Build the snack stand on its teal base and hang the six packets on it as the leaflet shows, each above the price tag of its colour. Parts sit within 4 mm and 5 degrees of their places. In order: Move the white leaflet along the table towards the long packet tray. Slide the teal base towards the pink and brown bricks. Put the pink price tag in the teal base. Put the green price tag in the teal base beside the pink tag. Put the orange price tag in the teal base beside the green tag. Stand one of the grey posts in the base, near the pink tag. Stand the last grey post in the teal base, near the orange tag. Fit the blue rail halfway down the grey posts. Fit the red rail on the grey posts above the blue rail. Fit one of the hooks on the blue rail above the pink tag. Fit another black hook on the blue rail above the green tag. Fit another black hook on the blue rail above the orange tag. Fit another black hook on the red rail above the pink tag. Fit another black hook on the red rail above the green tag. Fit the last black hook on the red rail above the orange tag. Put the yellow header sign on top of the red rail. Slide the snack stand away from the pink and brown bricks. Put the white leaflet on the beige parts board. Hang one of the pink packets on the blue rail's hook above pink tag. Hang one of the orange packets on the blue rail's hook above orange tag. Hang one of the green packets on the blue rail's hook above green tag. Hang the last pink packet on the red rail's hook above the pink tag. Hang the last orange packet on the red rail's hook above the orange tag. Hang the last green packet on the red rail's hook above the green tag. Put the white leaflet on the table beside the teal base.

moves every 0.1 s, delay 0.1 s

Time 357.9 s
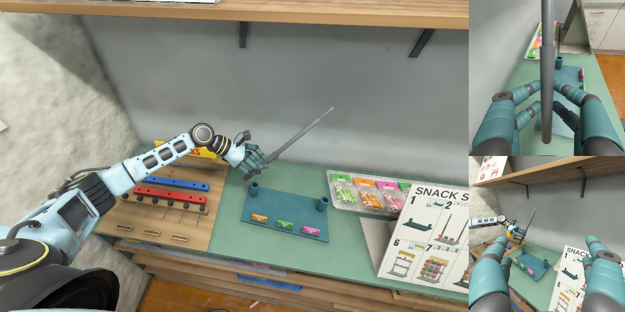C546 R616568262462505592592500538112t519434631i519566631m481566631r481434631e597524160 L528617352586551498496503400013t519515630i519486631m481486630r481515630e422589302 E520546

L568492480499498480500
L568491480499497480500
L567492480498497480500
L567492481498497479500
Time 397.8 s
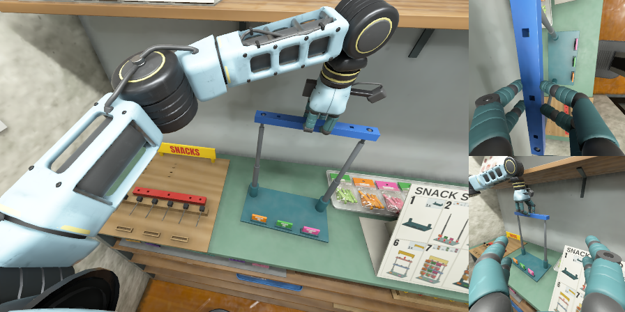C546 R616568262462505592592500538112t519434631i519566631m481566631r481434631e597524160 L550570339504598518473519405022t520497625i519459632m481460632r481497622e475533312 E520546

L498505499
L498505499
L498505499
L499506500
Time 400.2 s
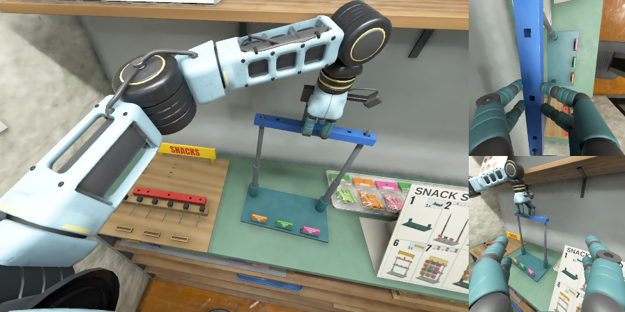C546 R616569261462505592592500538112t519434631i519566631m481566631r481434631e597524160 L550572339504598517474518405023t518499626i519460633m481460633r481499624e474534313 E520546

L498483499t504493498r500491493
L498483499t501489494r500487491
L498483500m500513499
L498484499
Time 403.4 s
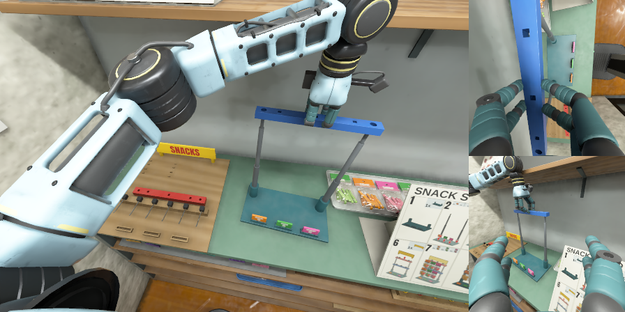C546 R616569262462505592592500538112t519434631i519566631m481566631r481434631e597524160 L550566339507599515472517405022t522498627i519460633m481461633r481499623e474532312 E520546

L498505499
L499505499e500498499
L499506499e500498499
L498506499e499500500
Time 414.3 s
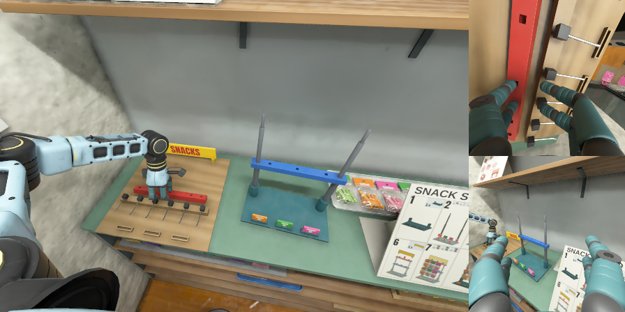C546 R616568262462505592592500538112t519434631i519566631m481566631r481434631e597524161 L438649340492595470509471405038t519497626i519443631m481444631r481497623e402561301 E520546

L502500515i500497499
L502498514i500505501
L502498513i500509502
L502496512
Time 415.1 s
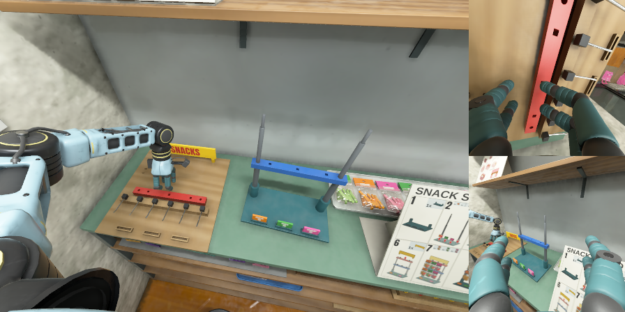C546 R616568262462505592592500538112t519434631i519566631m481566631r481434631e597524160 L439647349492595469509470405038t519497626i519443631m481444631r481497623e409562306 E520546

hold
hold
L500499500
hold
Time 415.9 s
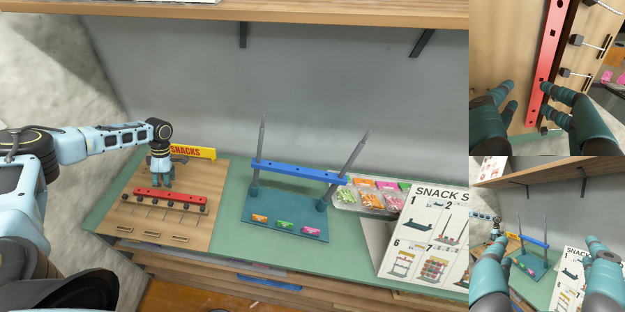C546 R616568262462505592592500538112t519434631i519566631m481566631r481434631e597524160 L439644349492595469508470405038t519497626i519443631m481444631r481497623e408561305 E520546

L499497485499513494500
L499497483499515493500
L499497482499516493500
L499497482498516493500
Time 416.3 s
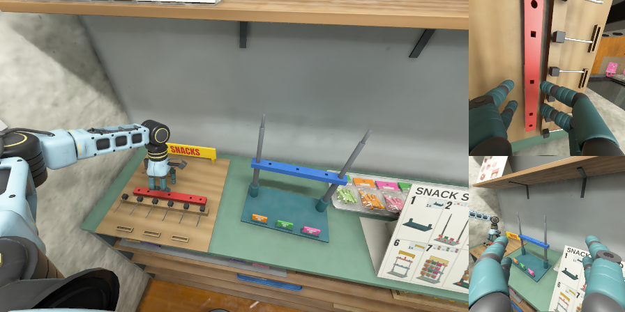C546 R616568262462505592592500538112t519434631i519566631m481566631r481434631e597524160 L439643344494595470491469405038t519497626i519443631m481444631r481497623e404560302 E520546

L499497483498516493500
L499497483498515493500
L499497484499514493500
L499497486499512494500
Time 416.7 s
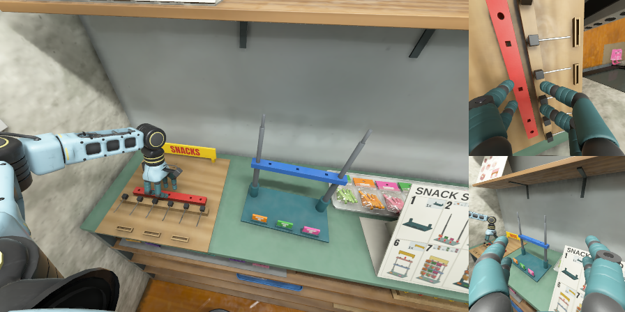C546 R616568262462505592592500538112t519434631i519566631m481566631r481434631e597524161 L439642338496595469469470410038t519497626i519443631m481444631r481497623e400559298 E520546

L500498490499508496500
L500499495
hold
hold
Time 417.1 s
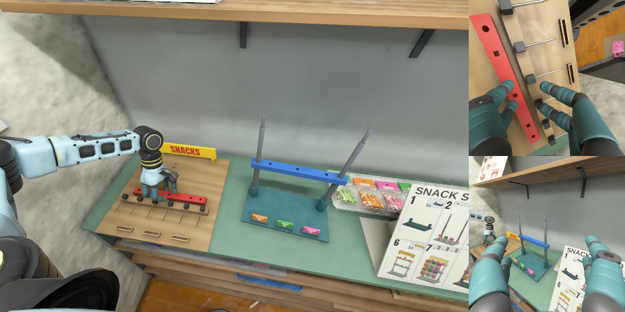C546 R616568262462505592592500538112t519434631i519566631m481566631r481434631e598524161 L439642335498595469460471413038t519497626i519443631m481444631r481497623e398559296 E520546

hold
hold
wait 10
L499510499
L499519499
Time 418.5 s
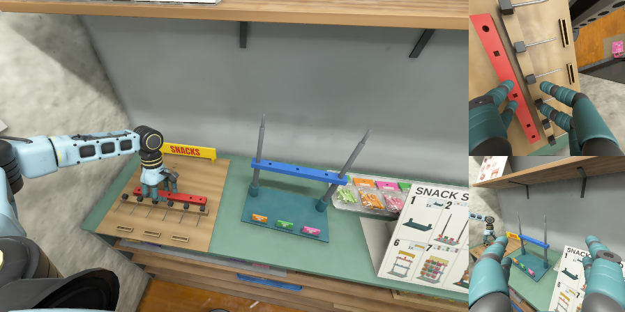C546 R616568262462505592592500538112t519434631i519566631m481566631r481434631e597524161 L439642335498595469460470413038t519497626i519443631m481444631r481497623e398559296 E520546

L499521499500500501500e507504507
L500517499
L500511499
L500506499
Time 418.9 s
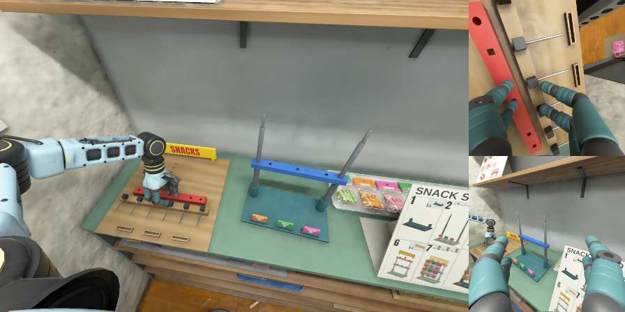C546 R616568262462505592592500538112t519434631i519566631m481566631r481434631e598524160 L439649335497595468460470413038t519497626i519443631m481444631r481497623e400560298 E520546

L500506500m500498499
L500505504m500496499
L501505507m500495499
L501504510m500492499
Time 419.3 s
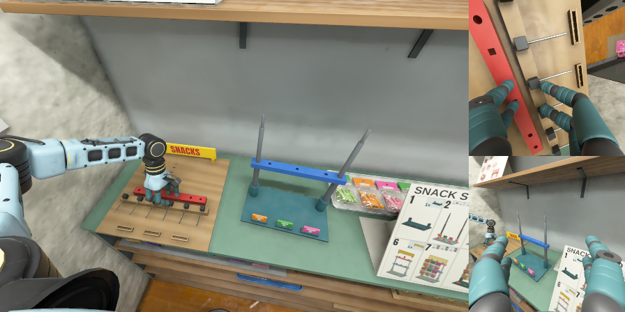C546 R616568262462505592592500538112t519434631i519566631m481566631r481434631e597524161 L439649336497595470460472413038t519497626i519443631m481447631r481497623e400561299 E520546

L501504513m500491499
L501504516m500487498
L501504516m500485497
L502503516m500486496
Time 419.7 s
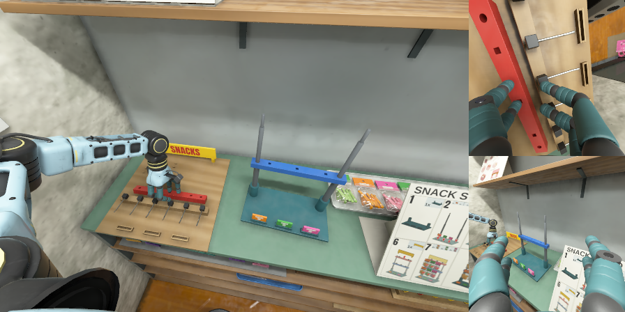C546 R616568262462505592592500538112t519434631i519566631m481566631r481434631e597524161 L440649341497595470460471413038t519497626i519443631m481447631r481497623e403562302 E520546

L502500515m500497499
L503498513m500504501
L502496511m500507503
L501493510m500506502
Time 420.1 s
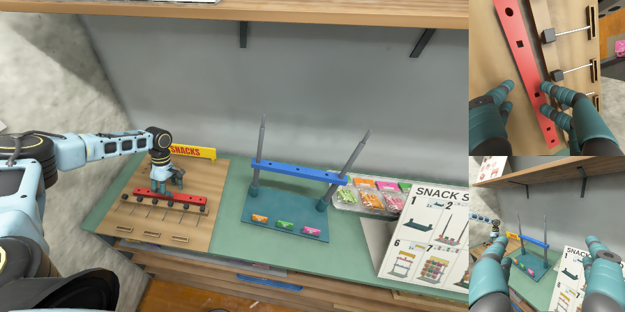C546 R616568262462505592592500538112t519434631i519566631m481566631r481434631e597524160 L441650345497595468460470413038t519497626i519443631m481438629r481497623e408563304 E520546

L500488507m500504501
L500483503
L500486500
hold
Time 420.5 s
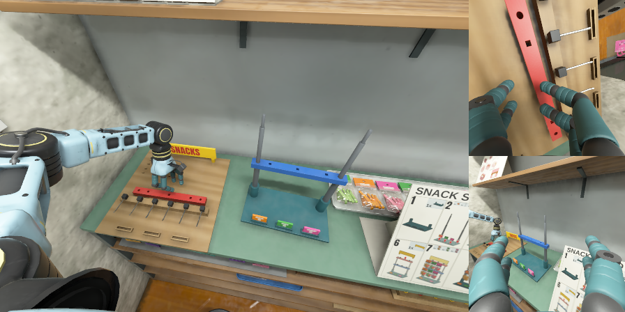C546 R616568262462505592592500538112t519434631i519566631m481566631r481434631e597524160 L441647349497595468460470413038t519497626i519443631m481444631r481497623e409562305 E520546

hold
hold
hold
L498498491
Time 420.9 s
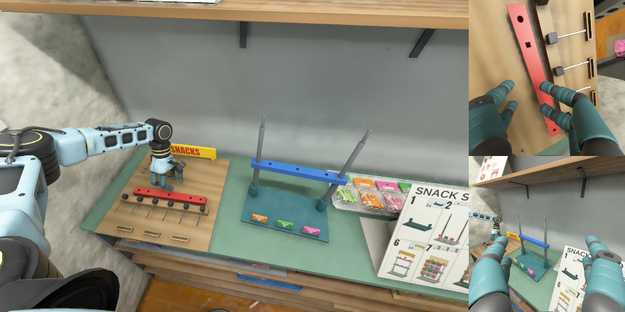C546 R616568262462505592592500538112t519434631i519566631m481566631r481434631e597524160 L441645349497595468460470413038t519497626i519443631m481444631r481497623e408562305 E520546

L496496482
L495494474
L495493471499500500500
L495494473
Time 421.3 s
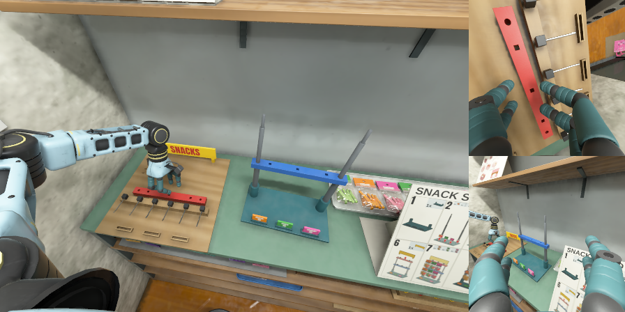C546 R616568261462505592592500538112t519434631i519566631m481566631r481434631e597524160 L440643342497595469460470413038t519497626i519443631m481444631r481497623e404560302 E520546

L496495477
L497497485
hold
hold
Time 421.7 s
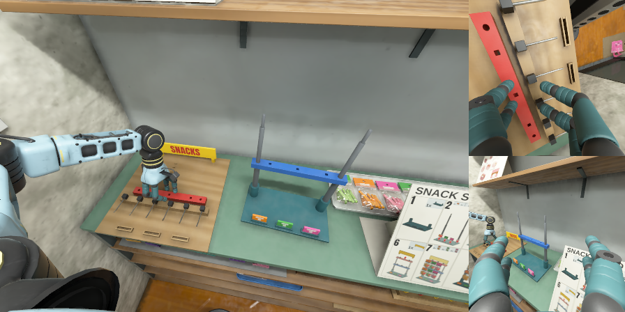C546 R616568262462505592592500538112t519434631i519566631m481566631r481434631e598524161 L439642335497595468460470414038t519497626i519443631m481444631r481497623e399559297 E520546

hold
L500499499
hold
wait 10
L499510499
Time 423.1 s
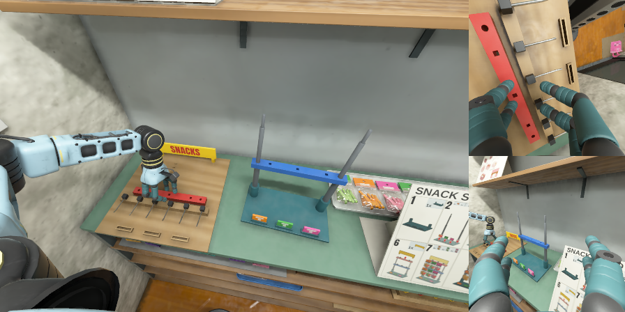C546 R616568262462505592592500538112t519434631i519566631m481566631r481434631e597524161 L439642335497595468460469414038t519497626i519443631m481444631r481497623e399559297 E520546

L499519498e505502505
L499522498
L500518499500500500500
L500512499
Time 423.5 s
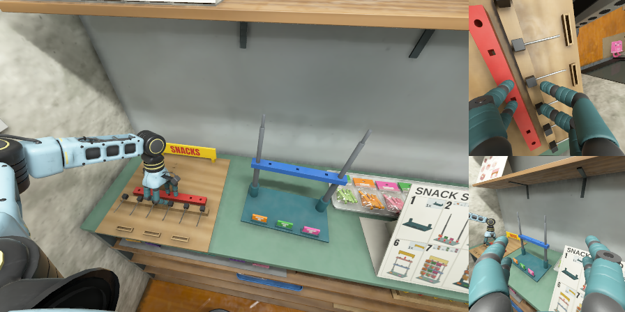C546 R616568262462505592592500538112t519434631i519566631m481566631r481434631e598524161 L439647335497594467460469414038t519497626i519443631m481444631r481497623e400560298 E520546

L500508499
L499507501m500498501
L499507503m500499502
L500506507m500500502
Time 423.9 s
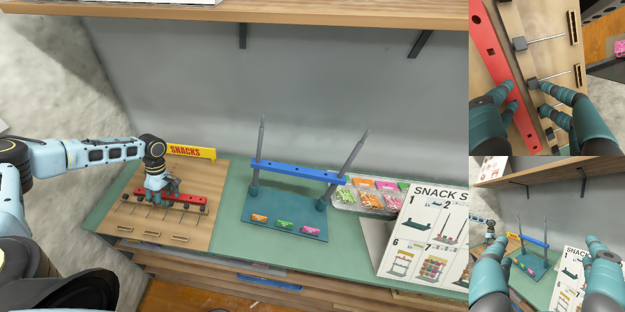C546 R616569262462505592592500538112t519434631i519566631m481566631r481434631e597524162 L439649336497595470460471413038t519497626i519443631m481446631r481497623e400561300 E520546

L500506510
L500506512m500493500
L500506515m500485497
L500506516m500483497
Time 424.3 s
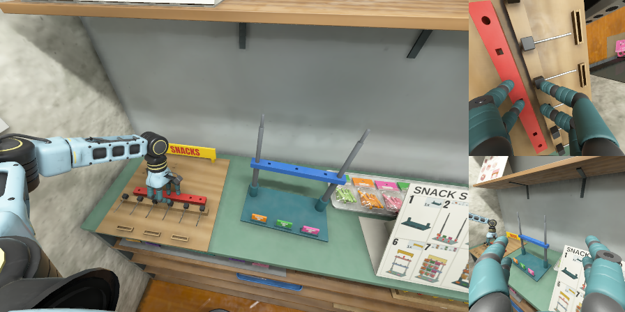C546 R616569262462505592592500538112t519434631i519566631m481566631r481434631e597524162 L440649339497595470460471413038t519497626i519443631m481457633r481497623e402561302 E520546

L501506517m500483497
L501506517
L502502516m500483495
L502496513m500496499
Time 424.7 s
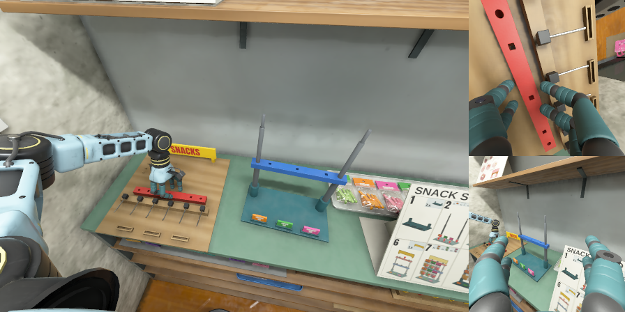C546 R616568262462505592592500538112t519434631i519566631m481566631r481434631e598524161 L441651344497595468460469414038t519497626i519443631m481443631r481497623e407563304 E520546

L502492509m500502500
L501486505m500507502
L500483502m500506502
L499486501
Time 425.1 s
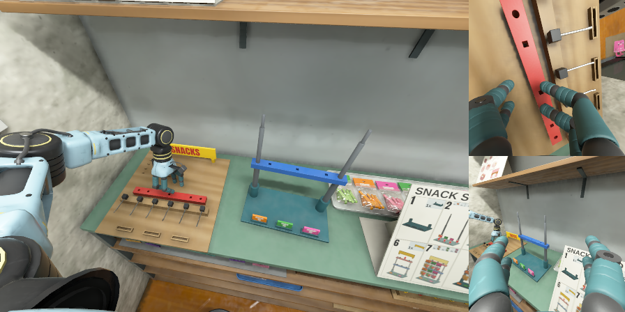C546 R616568262462505592592500538112t519434631i519566631m481566631r481434631e597524161 L441649348497594467460469414038t519497626i519443631m481440630r481497623e410563306 E520546

hold
Lm500501500
hold
hold
L498500489501497502500
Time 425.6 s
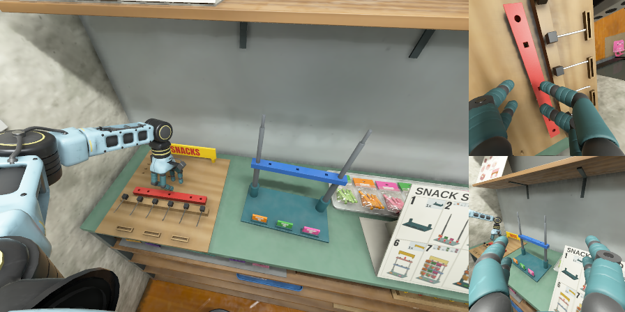C546 R616568262462505592592500538112t519434631i519566631m481566631r481434631e597524160 L441645349497594467460469414038t519497626i519443631m481444631r481497623e409562305 E520546

L495499479502493504500
L491498467502489506500
L488498461503487507500
L489502463502488506500
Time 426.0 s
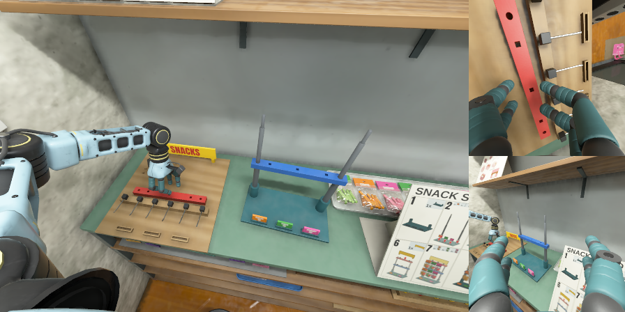C546 R616568261462505592592500538112t519434631i519566631m481566631r481434631e597524160 L440645342495595469468469411038t519497626i519443631m481444631r481497623e404561301 E520546

L492506470502491505500
L495509480500494503500
L498511490
L499511496
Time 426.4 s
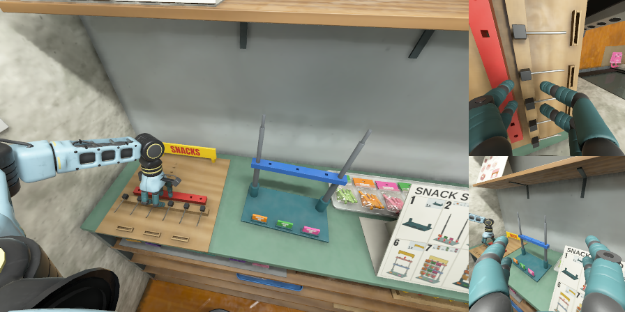C546 R616568262462505592592500538112t519434631i519566631m481566631r481434631e598524161 L437647332492595471481470406038t519497626i519443631m481444631r481497623e398559295 E520546

L499509498
L500505499
L500503500
L500503503e503498504
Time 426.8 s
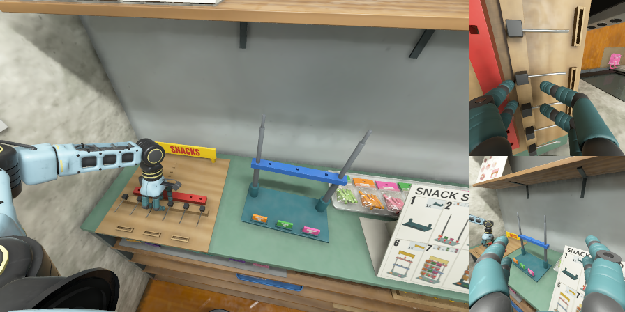C546 R616568262462505592592500538112t519434631i519566631m481566631r481434631e598524161 L436650330492595470482469407038t519497626i519443631m481444631r481497623e398560296 E520546

L500503506
L501502511
L502501514
L503501516
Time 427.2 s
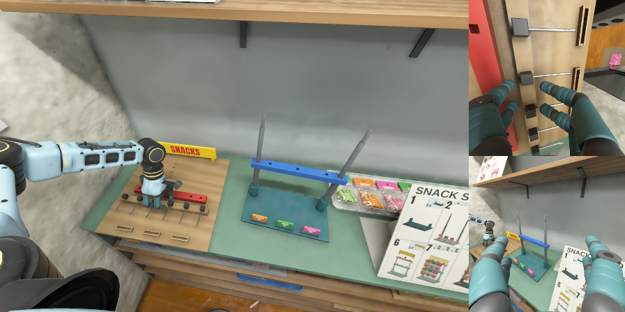C546 R616568262462505592592500538112t519434631i519566631m481566631r481434631e597524161 L437651333492595470482469407037t519497626i519444631m481444631r481497623e400560298 E520546

L503501517
L503501518
L502501517t500498498r500499500
L502501515t499497497r500498500
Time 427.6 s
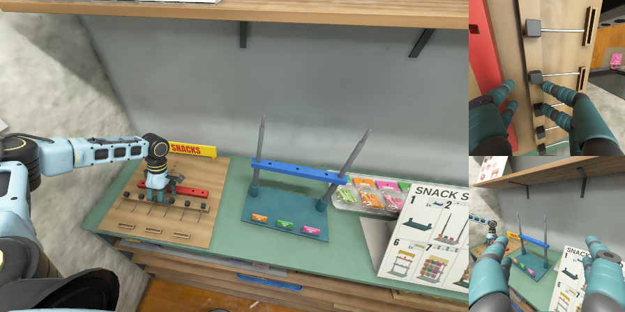C546 R616568262462505592592500538112t519434631i519566631m481566631r481434631e597524161 L438651339492595470482469407039t519499627i519444631m481444631r481497623e403561302 E520546

L501501511t499496496
L500499506t500495497r500498500
L500496502r500498500
L499489499t501497500
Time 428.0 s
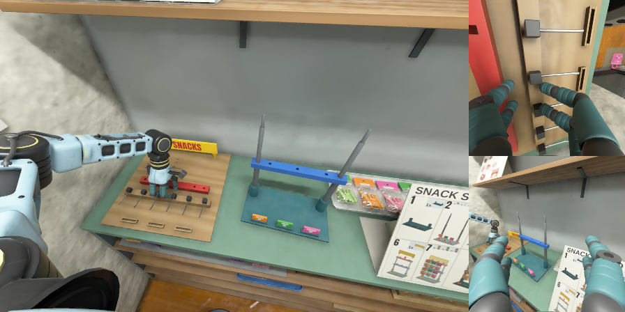C546 R616568262462505592592500538112t519434631i519566631m481566631r481434631e597524161 L438651343492595470482469407036t518496624i519444631m481444631r481497623e406562304 E520546

L499483499502500499500t502500502r500498499
L501484502506500498500t501503503r500499499
L502490507511499497500t500503502r500501499
L503496511514499497500r500502500
